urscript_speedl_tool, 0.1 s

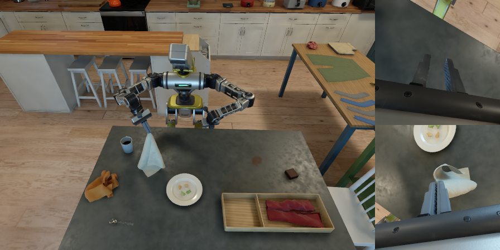R -232 886 911, 38 89 -27, -78 15 -61, 2. L 133 1039 1110, -7 87 49, 98 -4 21, 26. Base. Camera 1210, -1 68 73, 100 1 0

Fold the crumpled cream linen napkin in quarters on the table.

speedl(in_tool([0.022, -0.062, -0.062, 0.19, 0.14, -0.55]), a=5) # right
rq_move(254) # right
speedl(in_tool([0.000, 0.000, 0.000, 0.00, 0.00, 0.00]), a=5) # left
rq_move(195) # left
set_base([0.000, 0.000, 0.00])
